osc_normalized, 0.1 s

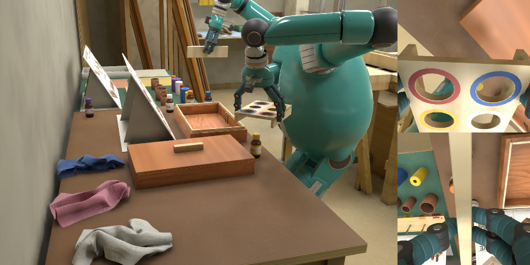R 396 -204 270, 31 0 -95, -17 98 -6, 6, tips 0 -12 145, 12 12 146, -12 11 146. L 268 424 181, -13 -26 -96, 87 -49 1, 111, tips 0 65 146, 12 -63 147, -12 -63 147. Base. Camera 458 1474 502, -2 -94 -34, -100 2 0

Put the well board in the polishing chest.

[0.000, 0.000, 0.000, 0.000, 0.000, 0.000, 1.00, 0.000, 0.000, 0.000, 0.000, 0.000, 0.000, 0.000, 0.000, 0.000, 0.000, 0.000, 0.000, 0.000, 0.000, 0.000, -0.53, 0.000, 0.000, 0.000, 0.000, 0.000, 0.000, 0.000, 0.000, 0.000, 0.008, -0.084, 0.060]
